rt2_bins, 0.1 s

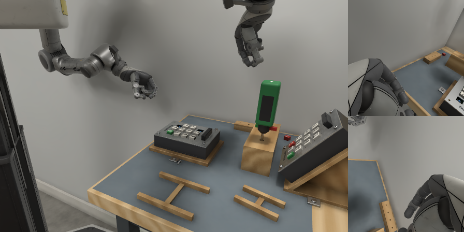R 568 -267 1130, 22 -17 -96, 31 95 -10, 8, tips 17 33 123, 18 69 124, 7 47 80, -11 43 71. L 362 22 980, 4 -72 -69, -99 -13 9, 3, tips 17 -36 122, 18 -65 124, 7 -47 81, -11 -44 71. Base. Camera 123 -764 1230, 37 85 -36, 92 -40 1

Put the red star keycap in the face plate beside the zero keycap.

0 146 118 123 128 128 135 235 128 128 128 128 128 128 128 128 128 128 128 128 128 128 128 128 128 128 246 128 128 128 128 128 128 128 128 128 128 128 128 128 128 128
